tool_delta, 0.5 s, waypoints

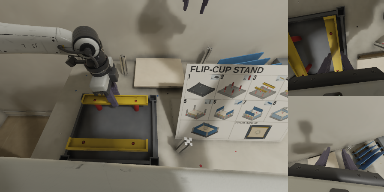R 184 208 533, 24 82 52, 91 0 -42, 50. L -117 449 287, 10 100 -1, 2 1 100, 37. Base. Head 3 56. Camera 1330, 0 83 56, 100 0 0

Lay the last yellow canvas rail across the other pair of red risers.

R500500500500500500500 L500500500499500499525 B500500500 E500500
